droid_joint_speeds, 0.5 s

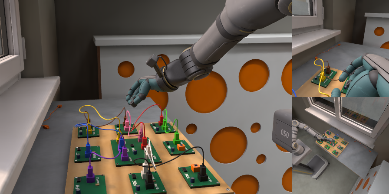R joints -36 66 -69 126 -20 -31 135, 488 -262 933, 70 -5 -72, 4 -99 11, 8, tips 14 24 90, 15 54 92, 6 36 62. Torso joints 582. Base. Camera 580 553 1133, -17 -96 -22, -99 17 -1

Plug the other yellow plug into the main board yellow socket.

[-0.12, -0.01, 0.22, -0.01, 0.09, 0.22, 0.15, 0.90, 0.000, 0.000, 0.000, 0.000, 0.000, 0.000, 0.000, 0.000, 0.000, 0.002, 0.000, 0.000, 0.000]
